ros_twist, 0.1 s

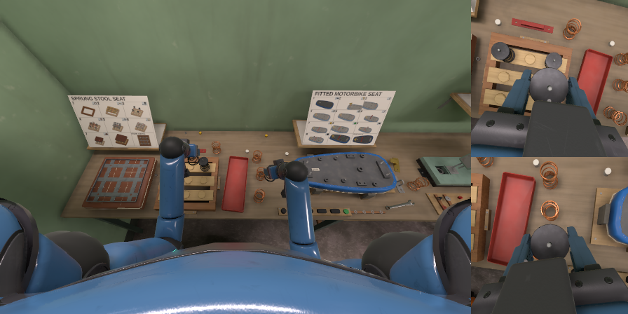R 469 -167 243, 48 13 -87, 26 -97 0, 54. L 525 202 303, 50 0 -87, 0 -100 0, 55. Base. Head 0 58. Camera 99 3 947, 53 0 -85, 0 -100 0

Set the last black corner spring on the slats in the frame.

right_twist: {linear: {x: 0.000, y: 0.000, z: 0.000}, angular: {x: 0.00, y: 0.00, z: 0.00}}
right_gripper: {position: 0.044}
left_twist: {linear: {x: 0.000, y: 0.000, z: 0.000}, angular: {x: 0.00, y: 0.00, z: 0.00}}
left_gripper: {position: 0.046}
cmd_vel: {linear: {x: 0.000, y: 0.199}, angular: {z: 0.00}}
head: {pan: 0.00, tilt: 0.00}
